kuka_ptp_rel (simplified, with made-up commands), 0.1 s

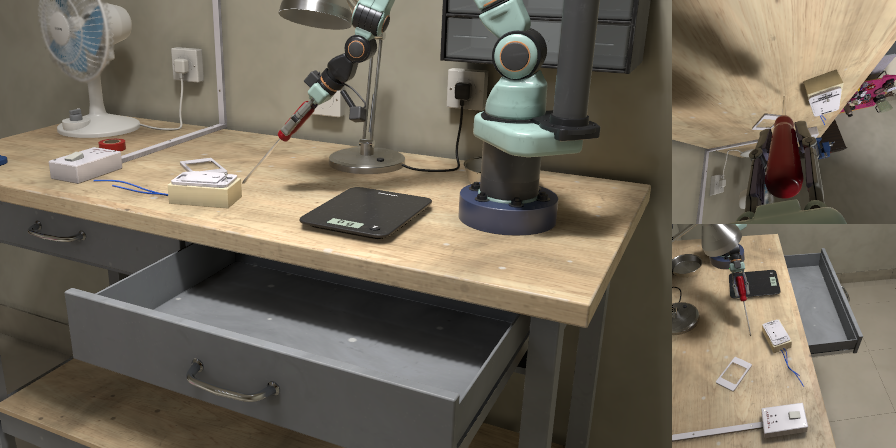R joints 40 27 5 134 3 -23 1, 327 -247 291, 53 -41 -75, 61 79 0, 27. Camera 658 1141 617, -27 -90 -35, -96 29 0

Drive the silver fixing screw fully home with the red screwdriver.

PTP_REL {A1 -2.57, A2 -1.54, A3 1.01, A4 -2.40, A5 3.36, A6 4.56, A7 4.39}
GRIP(0.0)
